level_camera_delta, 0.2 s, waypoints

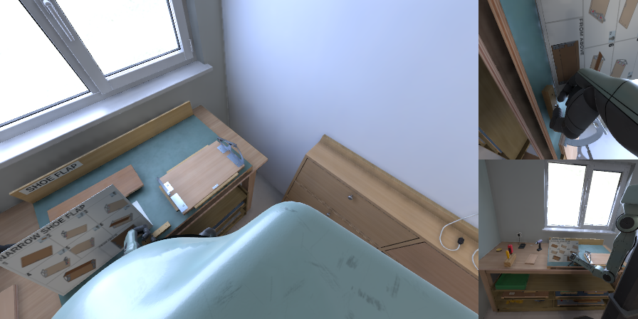R -395 869 180, 41 74 54, -80 0 60, 6, tips 22 38 129, 24 75 130, 8 52 89, -13 48 79. Base. Head -52 55. Camera 933, 0 82 57, 100 0 0

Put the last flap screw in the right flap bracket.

R500500500500500500495t500504500i500495500m500500500r500500500 B500500500 E501500
